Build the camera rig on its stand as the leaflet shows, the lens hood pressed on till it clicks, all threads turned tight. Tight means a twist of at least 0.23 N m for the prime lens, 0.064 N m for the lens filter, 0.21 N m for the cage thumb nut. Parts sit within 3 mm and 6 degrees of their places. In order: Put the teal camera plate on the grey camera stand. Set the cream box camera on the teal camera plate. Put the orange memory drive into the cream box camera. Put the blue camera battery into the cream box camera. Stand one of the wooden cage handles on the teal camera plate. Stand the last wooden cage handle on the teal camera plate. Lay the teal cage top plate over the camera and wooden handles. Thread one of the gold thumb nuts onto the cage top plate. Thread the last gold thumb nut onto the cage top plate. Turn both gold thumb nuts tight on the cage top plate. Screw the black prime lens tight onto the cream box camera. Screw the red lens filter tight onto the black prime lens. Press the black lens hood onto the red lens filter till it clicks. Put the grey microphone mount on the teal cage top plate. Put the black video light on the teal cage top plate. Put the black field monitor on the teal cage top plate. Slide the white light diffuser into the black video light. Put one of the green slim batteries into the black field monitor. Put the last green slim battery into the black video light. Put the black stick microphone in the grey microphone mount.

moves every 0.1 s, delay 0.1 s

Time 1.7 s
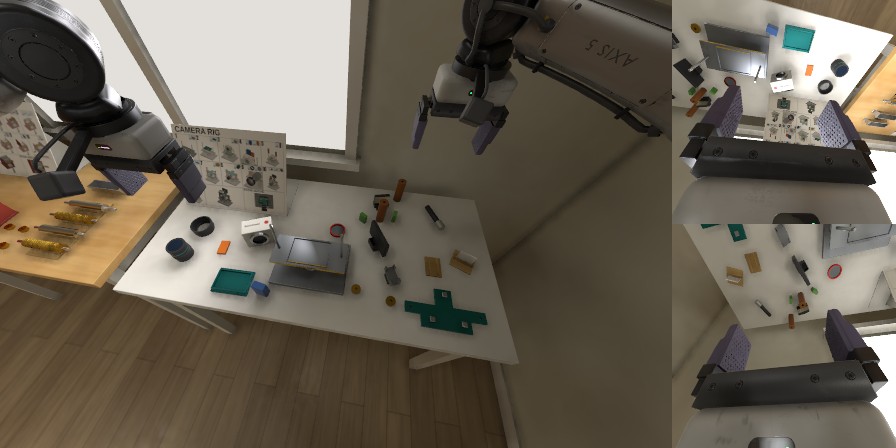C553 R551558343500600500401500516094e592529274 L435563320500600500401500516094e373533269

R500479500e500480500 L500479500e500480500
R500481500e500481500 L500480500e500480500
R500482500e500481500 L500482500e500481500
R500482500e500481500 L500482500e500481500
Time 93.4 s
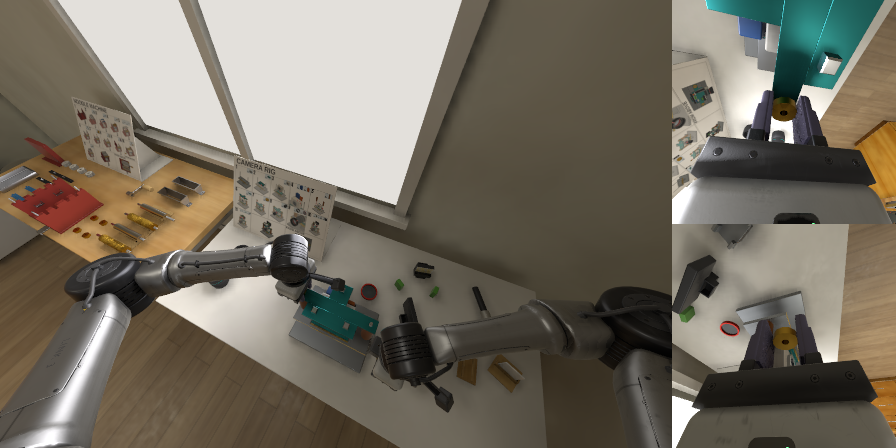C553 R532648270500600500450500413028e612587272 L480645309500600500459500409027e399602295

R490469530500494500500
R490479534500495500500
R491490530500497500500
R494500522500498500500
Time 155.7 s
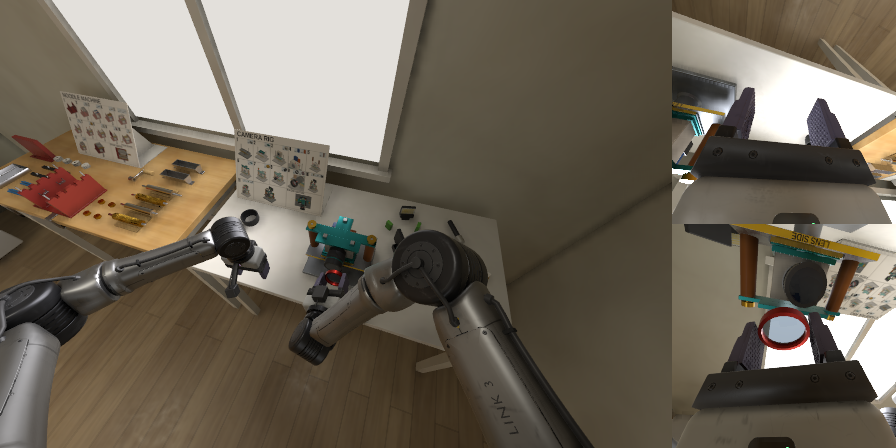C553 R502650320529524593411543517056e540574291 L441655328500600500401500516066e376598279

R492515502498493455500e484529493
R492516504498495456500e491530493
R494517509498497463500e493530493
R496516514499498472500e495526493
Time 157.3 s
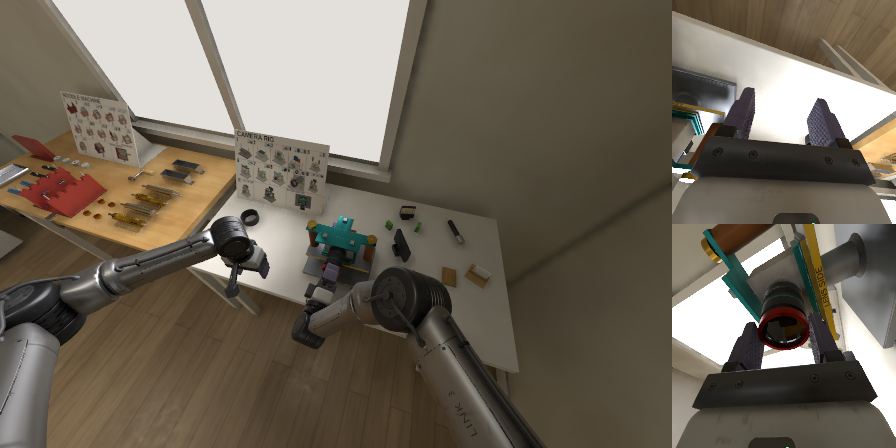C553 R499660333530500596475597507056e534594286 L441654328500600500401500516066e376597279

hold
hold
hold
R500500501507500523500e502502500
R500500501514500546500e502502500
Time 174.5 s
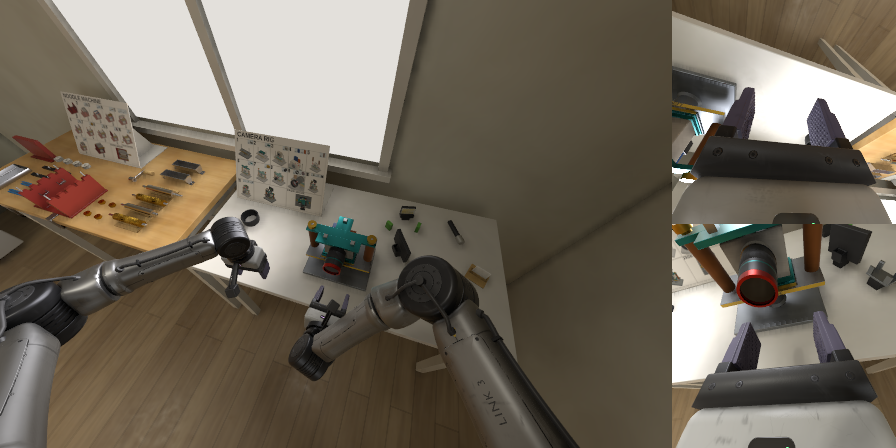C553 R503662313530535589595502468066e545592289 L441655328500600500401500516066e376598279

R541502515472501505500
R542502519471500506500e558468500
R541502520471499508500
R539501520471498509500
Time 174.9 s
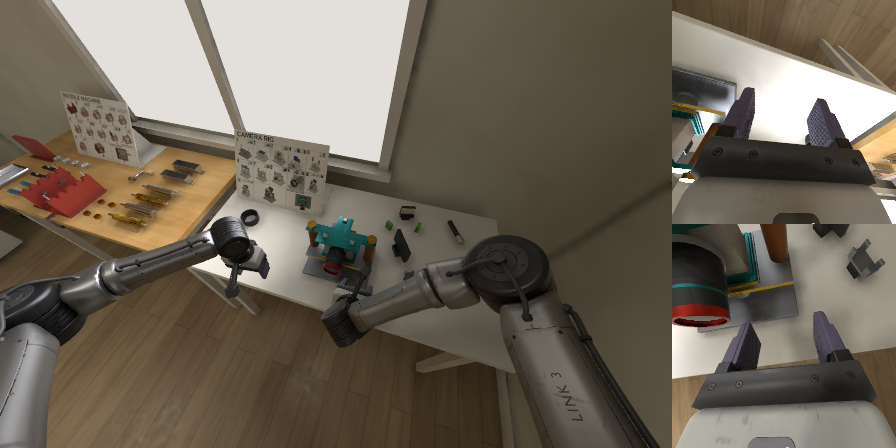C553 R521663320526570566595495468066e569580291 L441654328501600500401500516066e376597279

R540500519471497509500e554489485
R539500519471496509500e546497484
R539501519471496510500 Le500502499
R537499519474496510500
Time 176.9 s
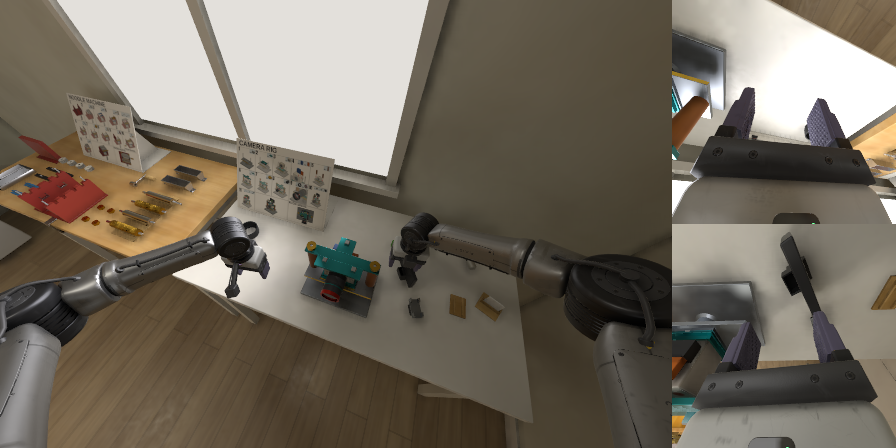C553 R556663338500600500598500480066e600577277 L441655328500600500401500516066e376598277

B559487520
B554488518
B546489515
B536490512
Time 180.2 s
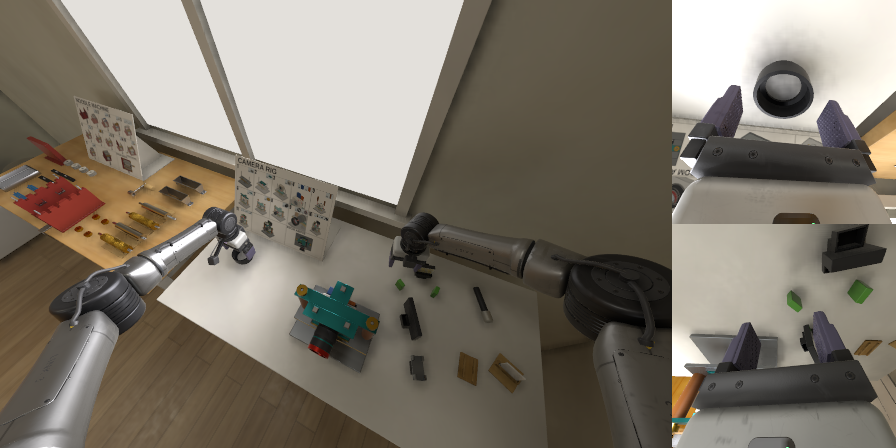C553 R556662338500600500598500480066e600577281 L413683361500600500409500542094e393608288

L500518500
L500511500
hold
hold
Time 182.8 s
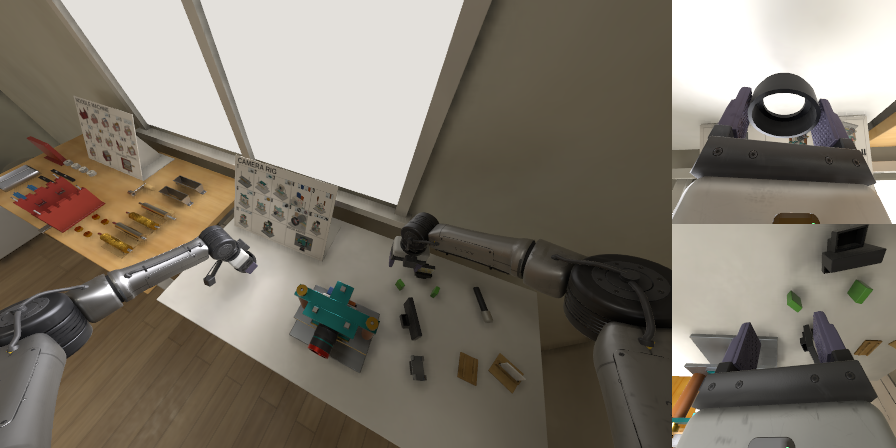C553 R556662338500600500598500480066e600577281 L425677344508597521425492566072e376604276

L534492453525530499500
L534492453526529502500
L533492453527527504500
L532492454528525506500
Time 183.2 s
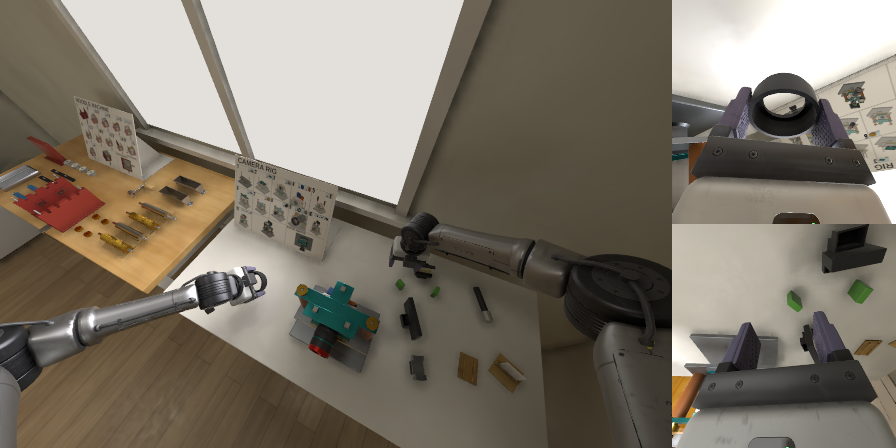C553 R556662338500600500598500480066e600577281 L439673324522584550460462583072e365603263

L531492455529523508500
L531492456530521510500
L532491455531519512500e506525485
L532491454532517513500e510529486
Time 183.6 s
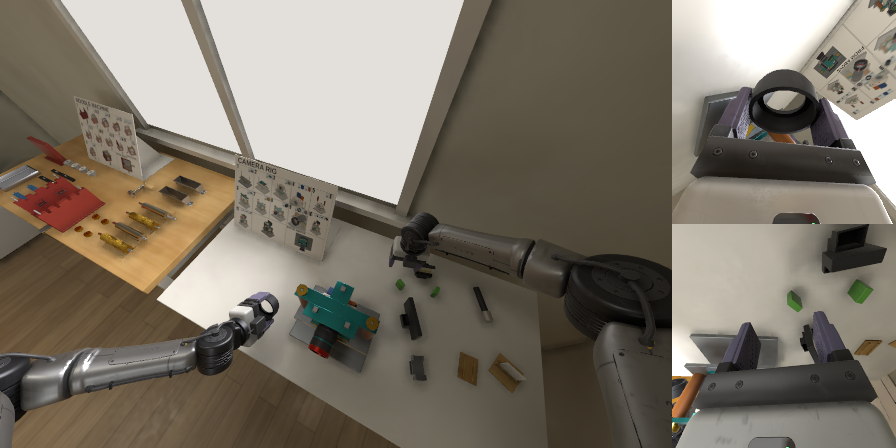C553 R556662338500600500598500480066e600577281 L453669304533561572494425566072e364610253

L532490453533515515500e515534485
L532490452534513516500
L533490453534510517500
L533491454534507517500
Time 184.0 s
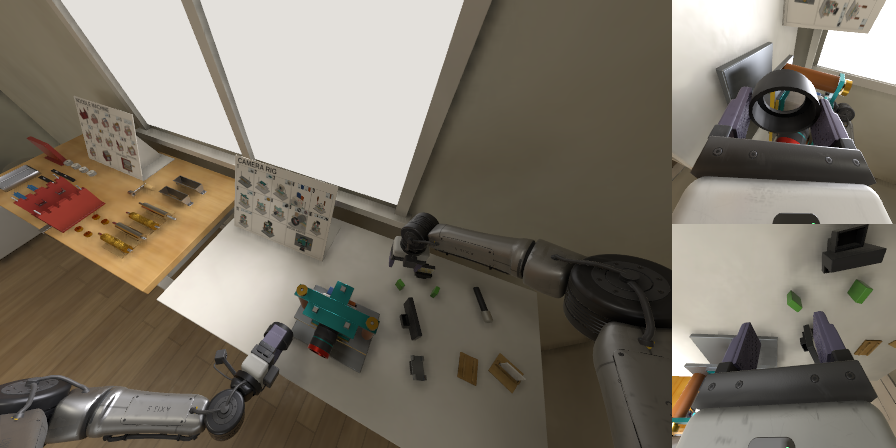C553 R556663338500600500598500480066e600577281 L467665283541529587524405521072e369624246

L533492458529504515500
L532493465521502511500e531533488
L530495479513501507500e528526495
L526496493508500504500e524519500
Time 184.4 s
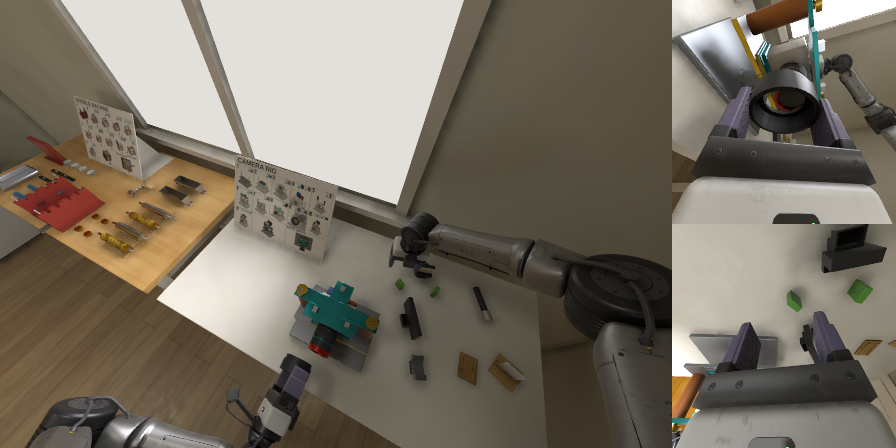C553 R556663337500600500598500480066e600577281 L481661266542503591543411483072e381640239

L519498506
L514500514
L508500513500501501500
hold
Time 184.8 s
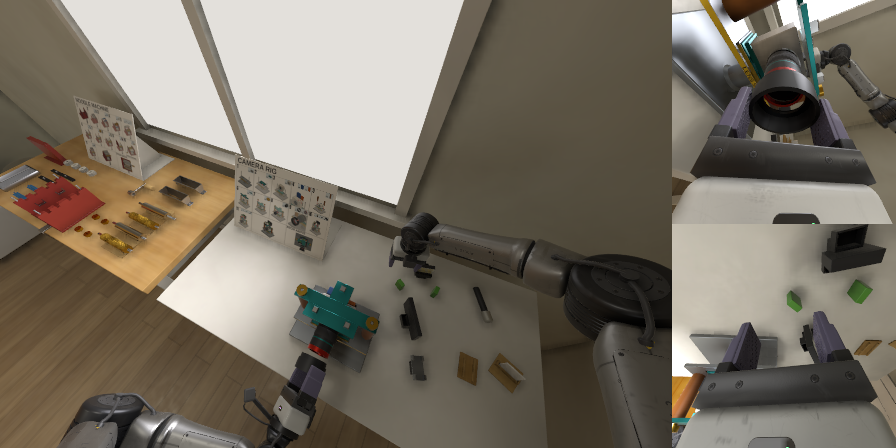C553 R556662338500600500598500480066e600577281 L489660269542500591545413479072e390646241

L500500500500500500500
hold
hold
L499500500
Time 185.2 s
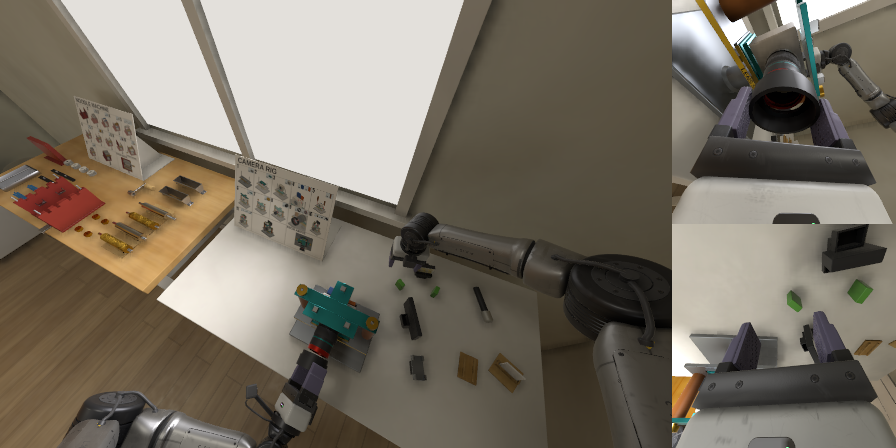C553 R556663338500600500598500480066e600577281 L489660270542500591545413479072e390646241

L499500498
L499501497499502500500
L500503498497505501500
L500502500497505501500
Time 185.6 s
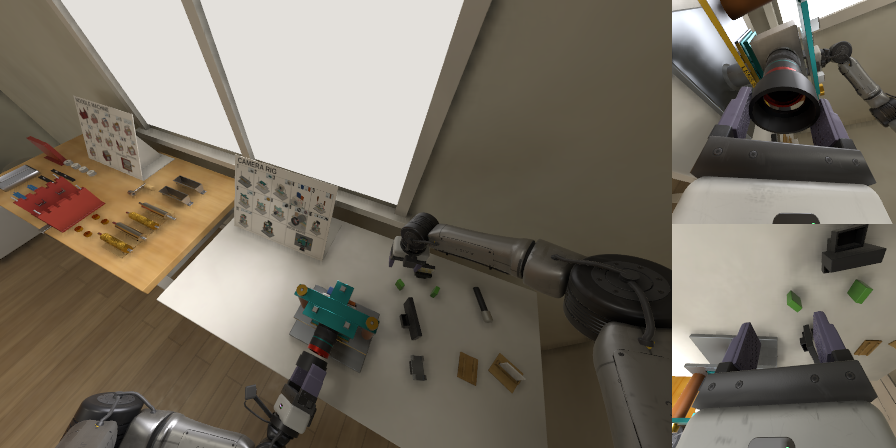C553 R556663338500600500598500480066e600577281 L489660269544501590545413479072e390645241

hold
hold
L502500503
L503500507500501500500
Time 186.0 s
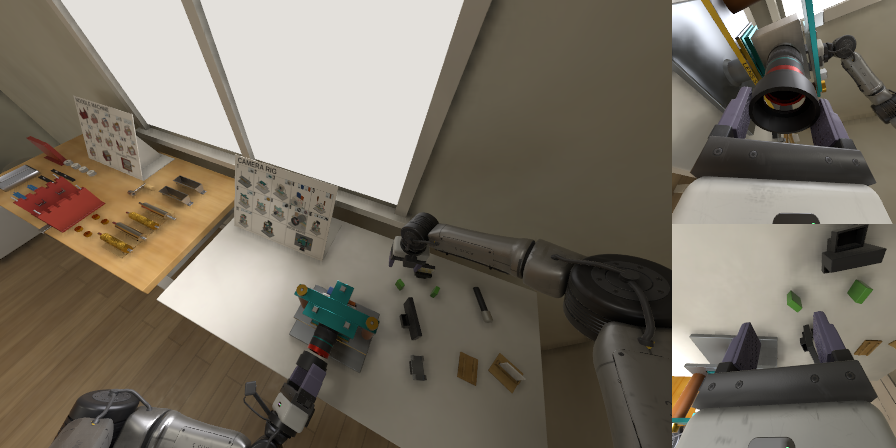C553 R556662338500600500598500480066e600577281 L489661269547503588545413479072e388644242

L504500509
L504500508
L503500506
L502500505
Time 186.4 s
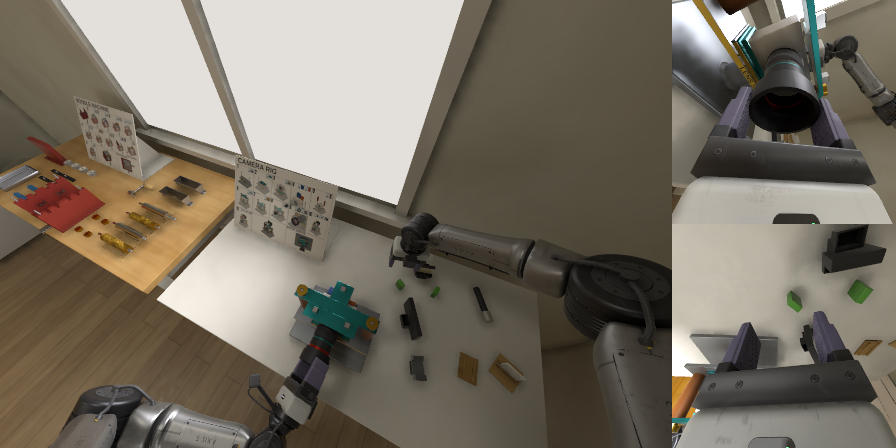C553 R556662338500600500598500480066e600577281 L490661272548503588545413479072e389644244

hold
hold
hold
L503500506
L504500508
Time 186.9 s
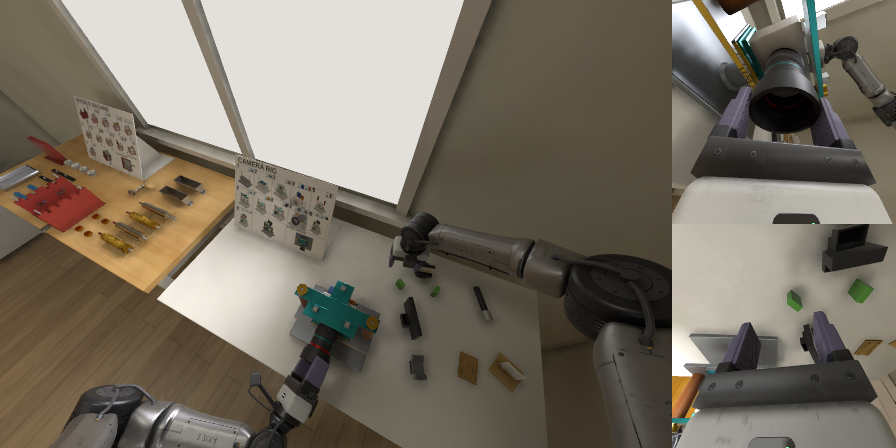C553 R556663337500600500598500480066e600577281 L491661273548503588545413479072e389644244

L505500512
L506500515
L507500515
hold
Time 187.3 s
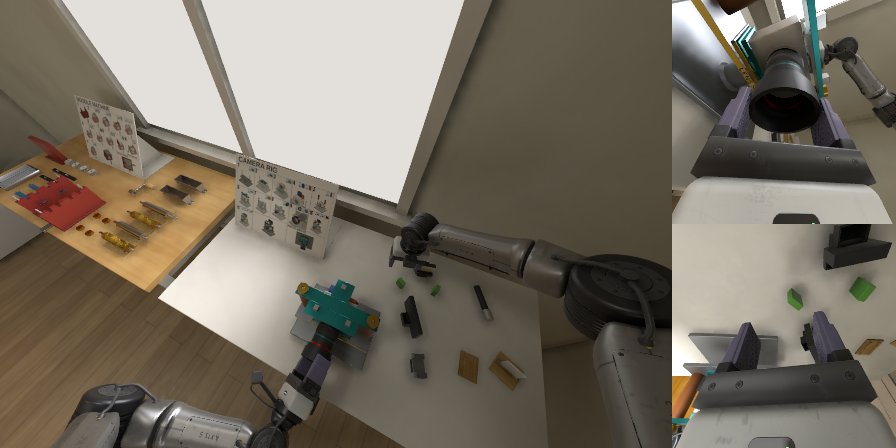C553 R556663337500600499598500480066e601577281 L491661273548503588545413479072e390644245

L504500509
L501500504e499498503
L499500499
L497500495
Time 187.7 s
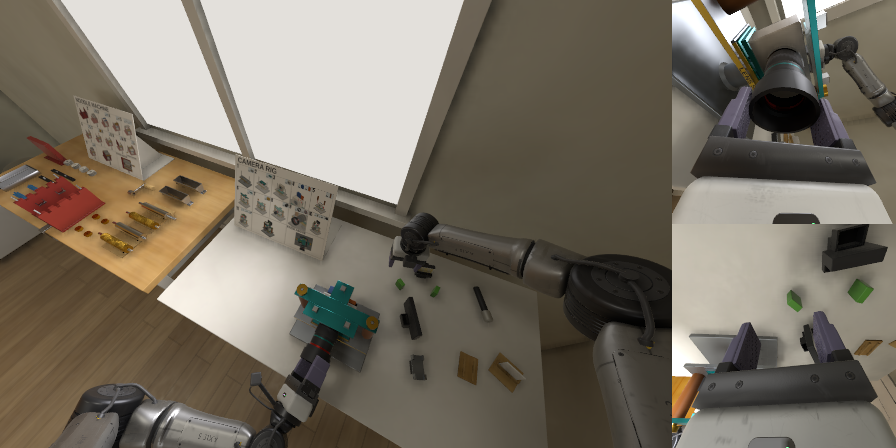C553 R556663338500600500598500480066e600577281 L491661273548503588545413479072e390644245

L497500495
hold
hold
L498500497500500501510
hold
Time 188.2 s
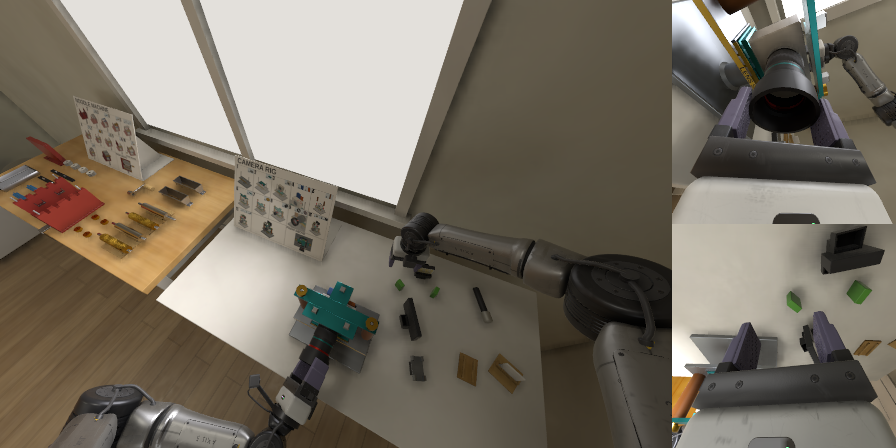C553 R556662338500600500598500480066e600577281 L490661272548503588545413479072e389644244

hold
hold
hold
hold
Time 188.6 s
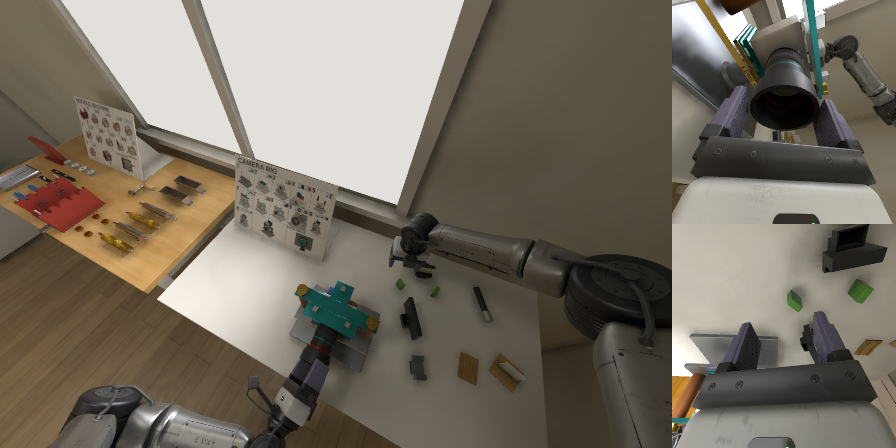C553 R556663338500600500598500480066e600577281 L490661271548504588545413479082e389644244

R500501492500500500479 L497500494
R501502478 L491499484
R503503461500498500500 L487499472
R504504447500497500500 L486497463e489498482
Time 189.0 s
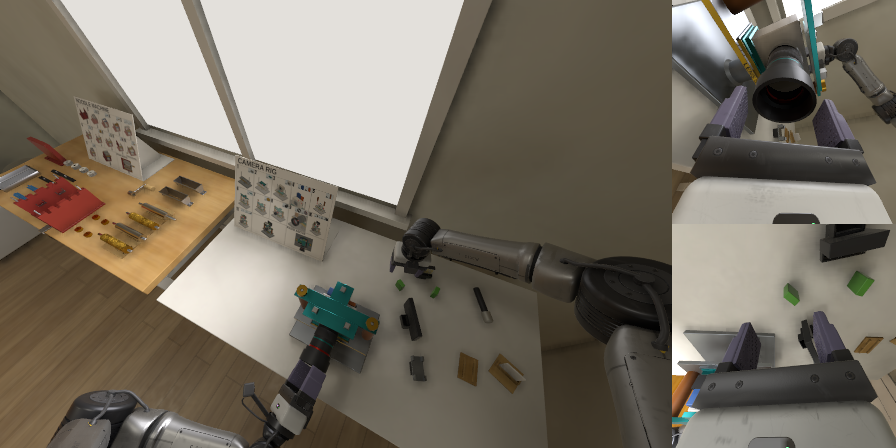C553 R557663331500600500598500481064e603577279 L487661267548504588546413479082e387643242

R504504440499497500500 L487497462e491499482
R504504439499497500500 L490497469e494499484
R504505439499497500500 L494498481
R504505439499497501500e528511474 L498499492
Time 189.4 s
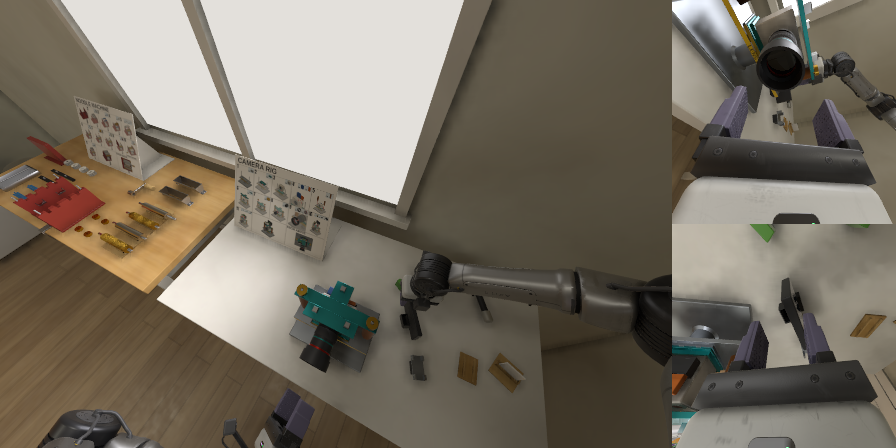C553 R558665305500600500599500485045e615573271 L482659252548504588546413479082e383643234

R504508440500496501500e526518473
R503512440500496500500e521521475
R503517447499497500500e517526476
R502522459499498500500
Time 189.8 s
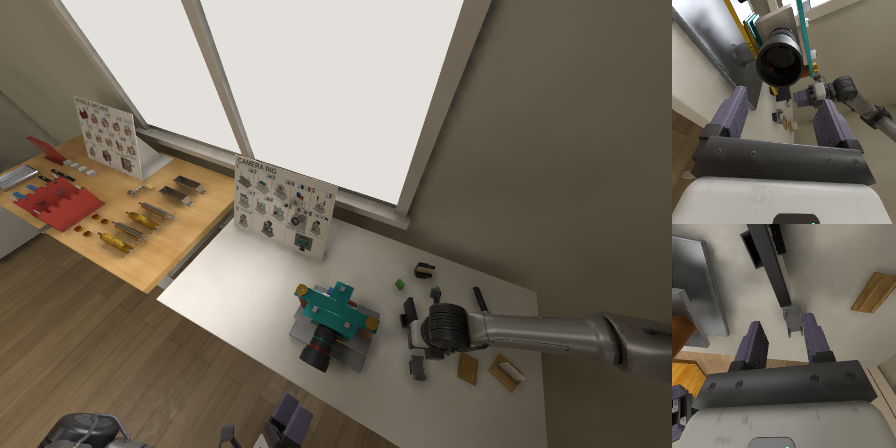C553 R560669279500600500600500491045e626579260 L482659251548504588545413479082e383643233

R502525474
R501524488
R500518496
R500509499
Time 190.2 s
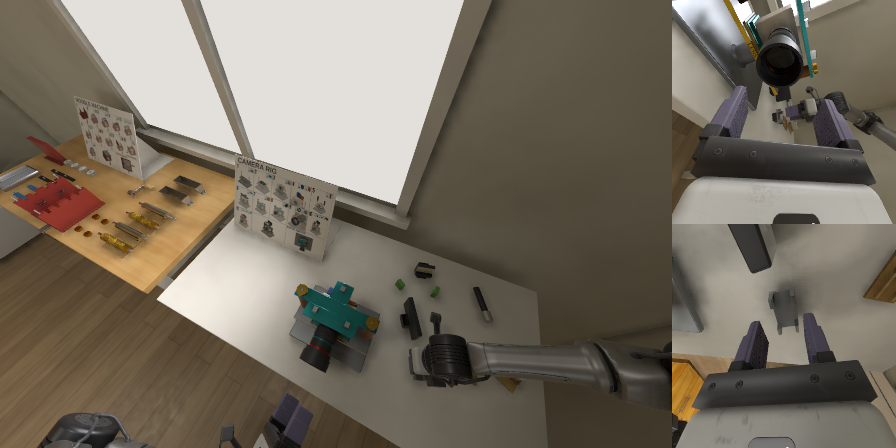C553 R561679269500600499600500492045e629589255 L482659251548504588545413479082e383643233

hold
hold
hold
R500510500501499500500
R500521500
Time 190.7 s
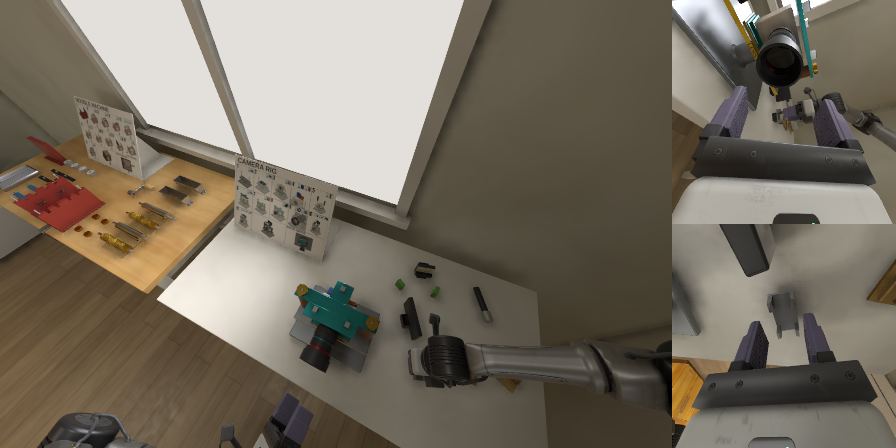C553 R561680269500600499600500492045e628590255 L482659251548504588545413479082e383643233

R500525500500499500500e496522495
R500521500
R501513499
hold
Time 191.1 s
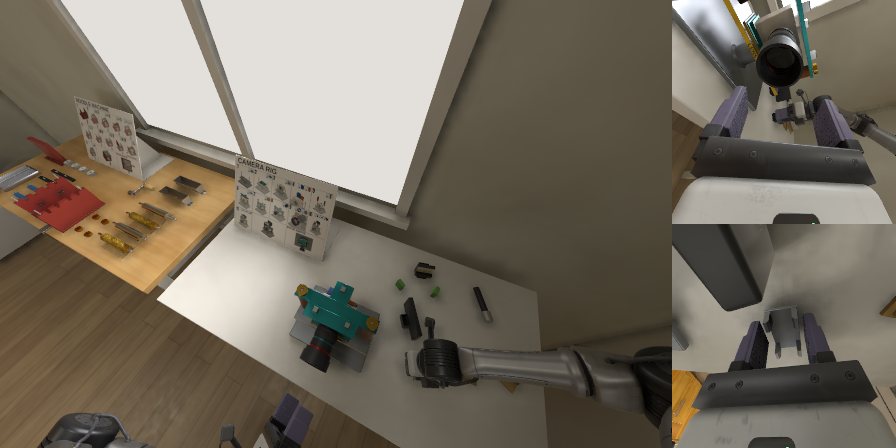C553 R561690269500600500600500494045e627598254 L482659251548504588545413479082e383643233

hold
R500500500500500500460
R500500500500500500460
R500500500500500500460
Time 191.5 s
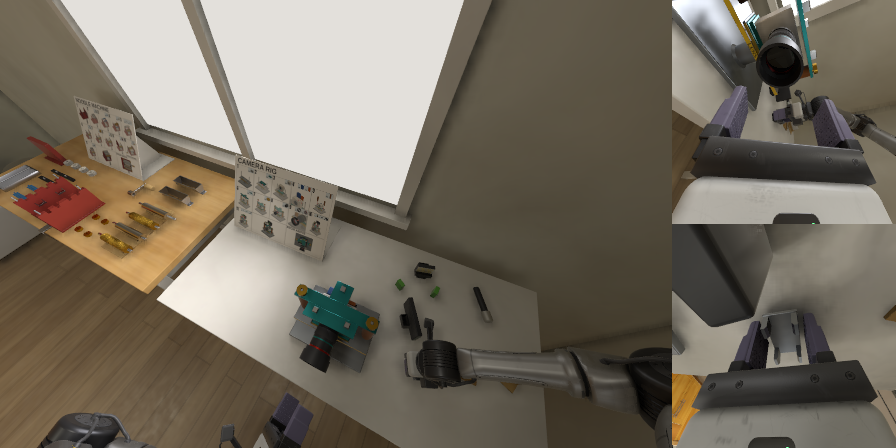C553 R561691269500600500600500494045e627599254 L482659251548504588545413479082e383643233

R500500500500500500460
R500500500500500500467
hold
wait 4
R500485500
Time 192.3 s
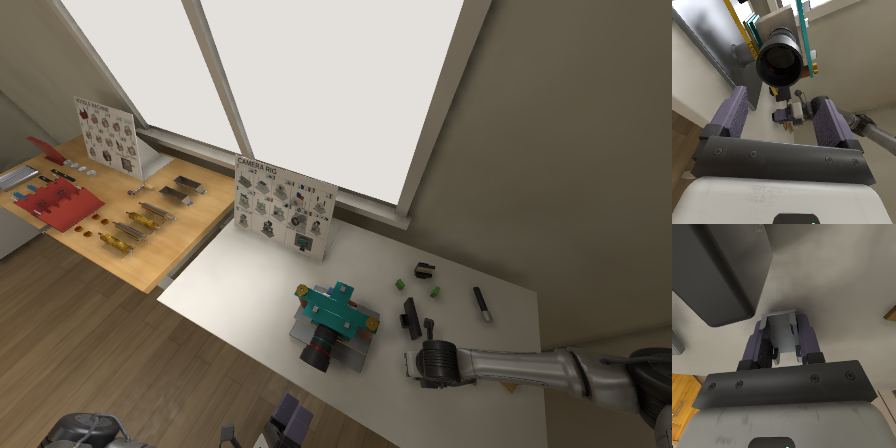C553 R561691269500600500600500494032e627599253 L482659251548504588545413479082e383643233

R500468500500501500500
R499453501500503500500e511474497
R497444502500506500500e510470498
R490440504500508500500e505470503
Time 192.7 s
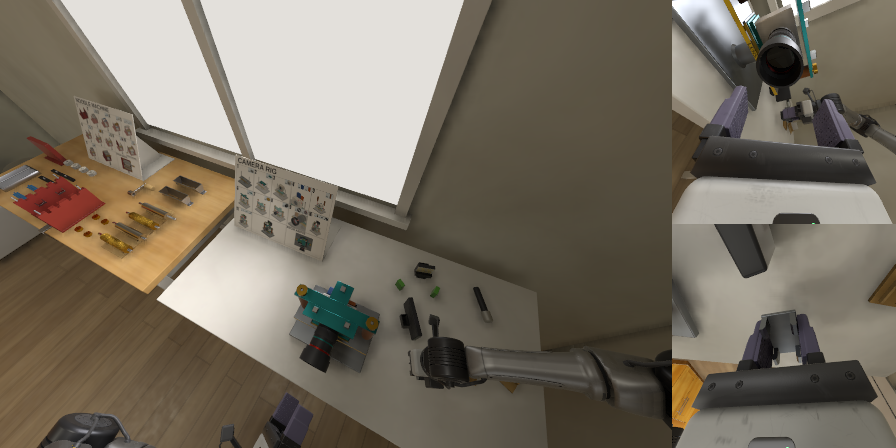C553 R561678269500600500600500492032e630592252 L482659251548504588545413479082e383643233

R483441506499508500500e499471510
R474445509499508500500e488476520
R466450513499508500500e479478529
R458457515500508500500e469479537
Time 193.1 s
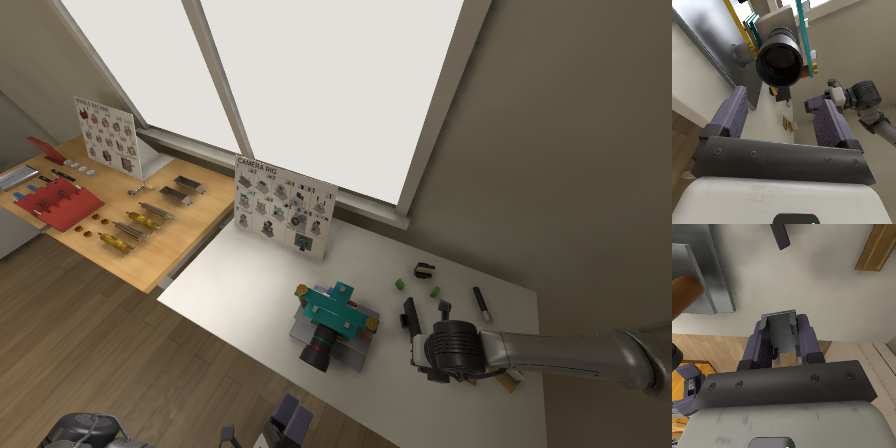C553 R554653272499600500598501480032e629580256 L482659251548504588545413479082e383643233

R453463517500508500500
R449469518500509500500
R447474519500509500500
R447481519500507500500e451492533
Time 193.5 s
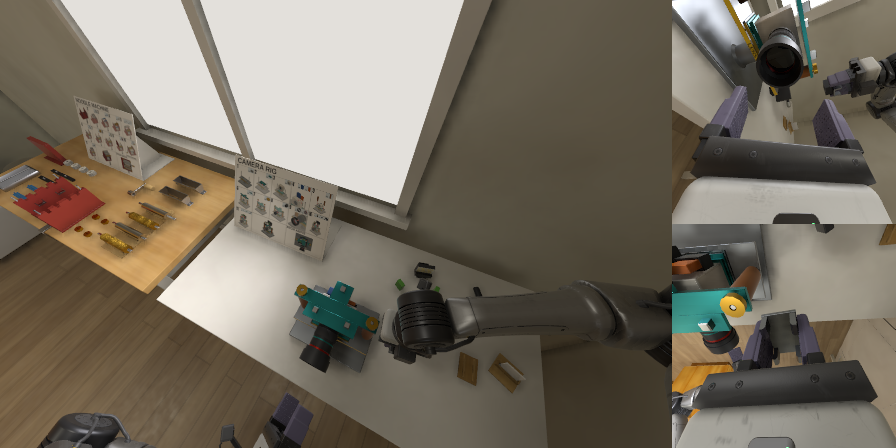C553 R534636279500600500594500467032e613572273 L482659251548504588545413479082e383643233

R450488518500506501500e453494526
R461499514500505501500e463500519
R474509509
R487517505
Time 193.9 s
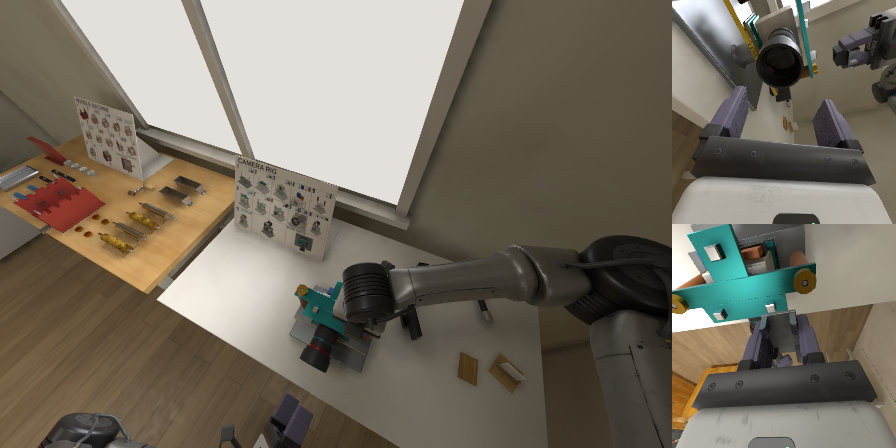C553 R513631286500600500591500458032e594570284 L482659251548504588545413479082e383643233

R495519502
R499513500
hold
R500501500
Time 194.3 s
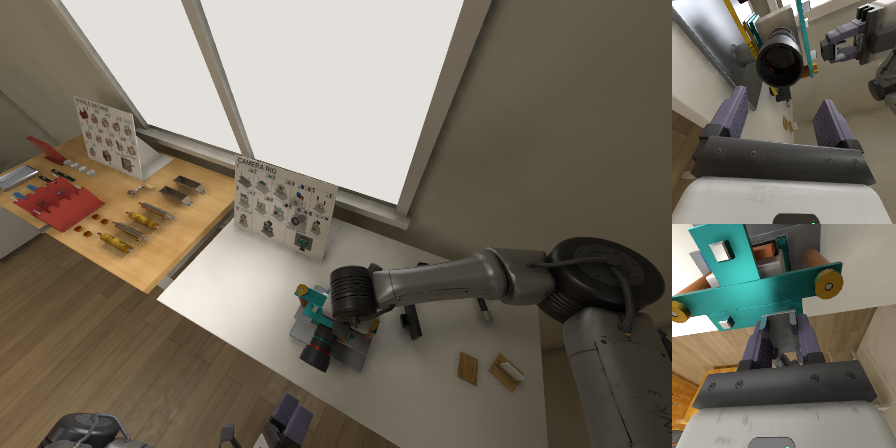C553 R509637288499600500591500458032e590574286 L482659251548504588545413479082e383643233

hold
hold
R501503500
R501507500
R501509500
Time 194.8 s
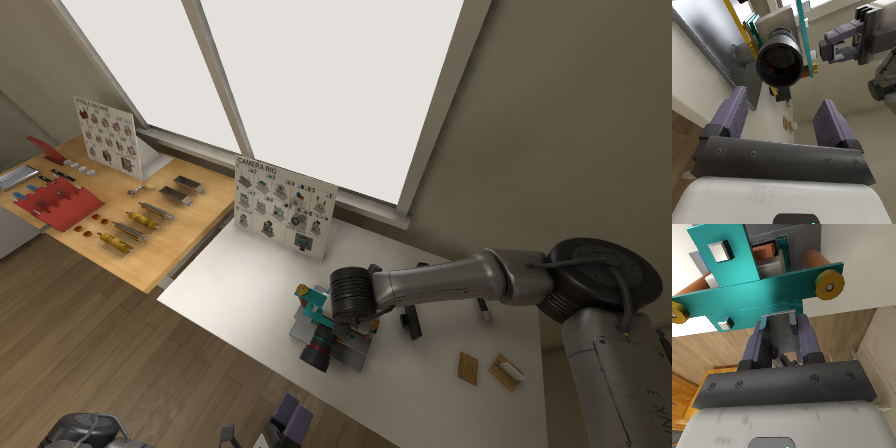C553 R509638288499600500591500458032e590575286 L482659251548504588545413479082e383643233

R500509500
R500510500500501500500
R500511500
R500507500
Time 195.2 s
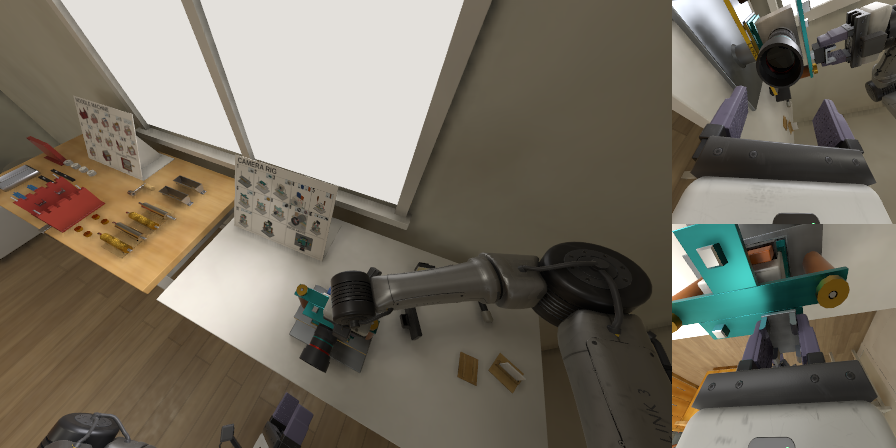C553 R510642288499600500590500457032e589578286 L482659251548504588545413479082e383643233

hold
R500502500
hold
R500502500500500500510
R500502500500500500509
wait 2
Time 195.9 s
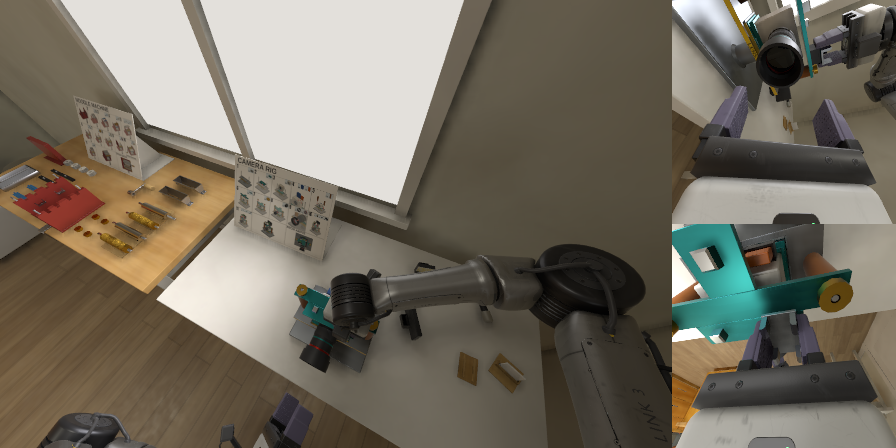C553 R509644288500600500590500457032e589579286 L482659251548504588545413479082e383643233

hold
hold
R500497500
R500487500
R501476500
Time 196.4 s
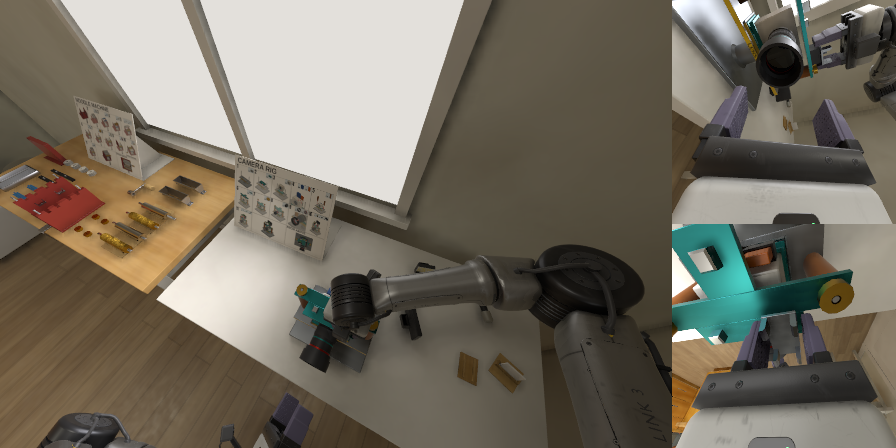C553 R509644288500600500590500457041e589579286 L482659251548504588545413479082e383643233

R503471502
R507471505499499500500
R515479511e514484495
R524489518500498500537e519487491
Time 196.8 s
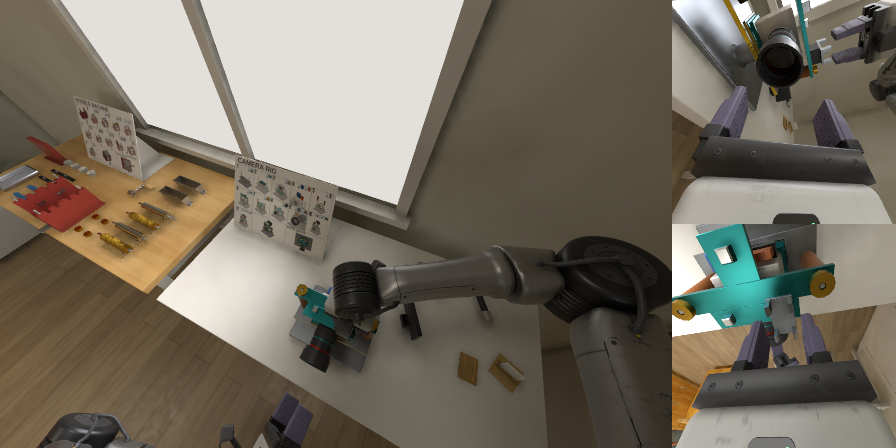C553 R512631289499600499591500458041e594570284 L482659251548504588545413479082e383642233

R534502526500497500500e527497487
R542513532500496500500
R545520534500496500500
R544524534501496500500
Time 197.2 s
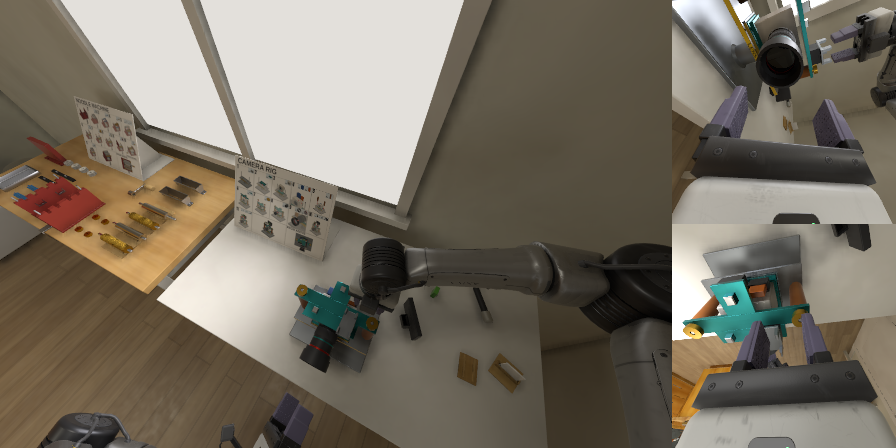C553 R525633299499600499592500462046e603571280 L482659251548504588545413479082e383643233

R543526533501495499500
R544526533500495499500
R543525533500495500500
R543526533501495500500
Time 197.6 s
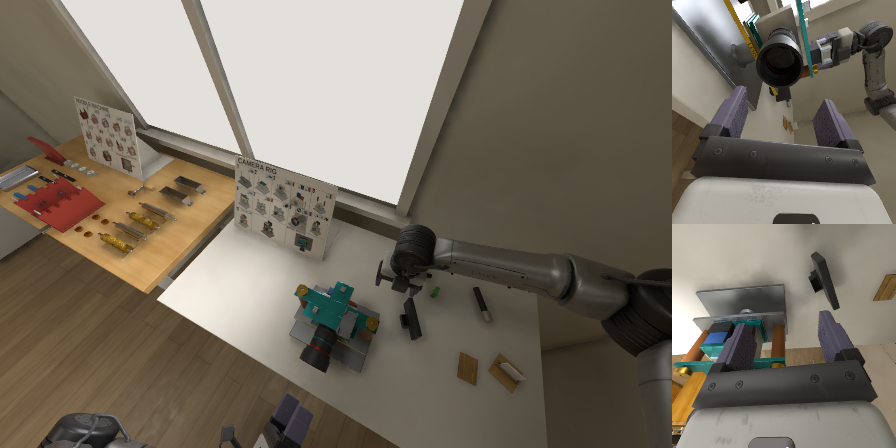C553 R544644314500600499595500468078e612576274 L482659251548504588545413479082e383643233

R543527533501496500500
R543526533501496500500
R543527532501495500500
R541528531501495499500
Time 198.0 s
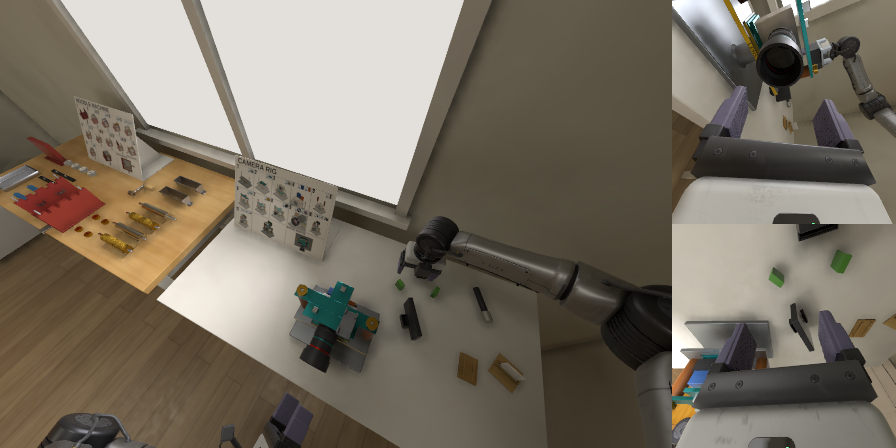C553 R563655329500600499597500475078e615582271 L482659251548504588545413479082e383643233

R535529528
R528529524500498500500
R517526515
R507520507
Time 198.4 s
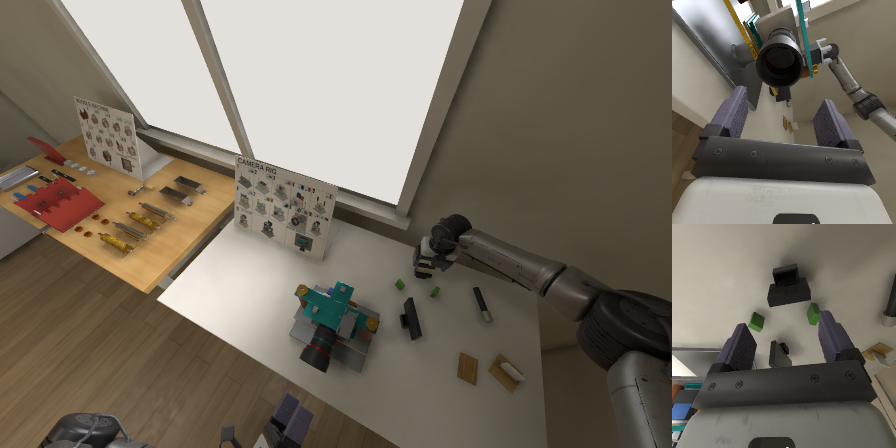C553 R580668341500600499598500480078e610590272 L482659251548504588545413479082e383643233

R501511502
R499504500
hold
hold
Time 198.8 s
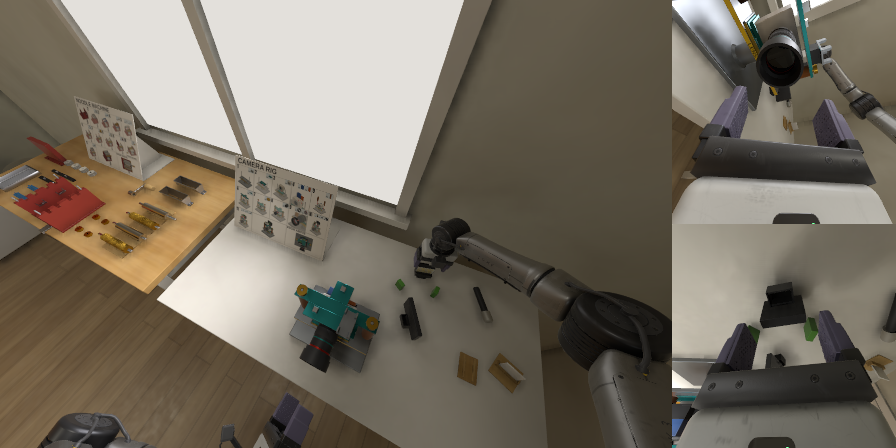C553 R582673342500600499598500481078e608593273 L482659251548504588545413479082e383643233

R500510501
R500520501
R499523500501500500500
R499519500
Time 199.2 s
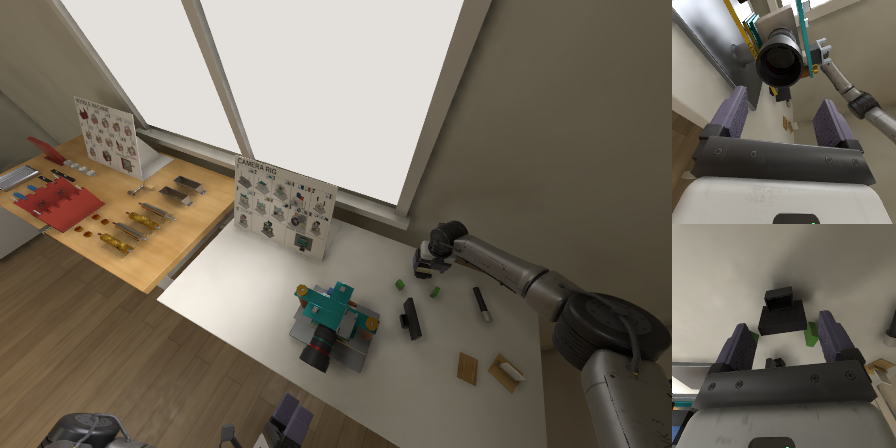C553 R582678343500600499598500481078e606596273 L482659251548504588545413479082e383643233

R500511500
R500504500
hold
R500500500500500500460
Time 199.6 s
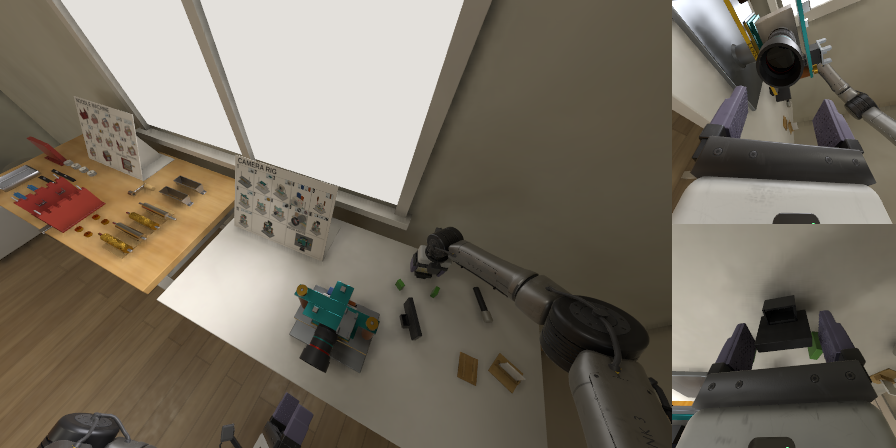C553 R581683343500600500598500481078e604599273 L482659251548504588545413479082e383643233

R500500500500500500460
R500500500500500500460
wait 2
R500500500500500500460
R500500500500500500460
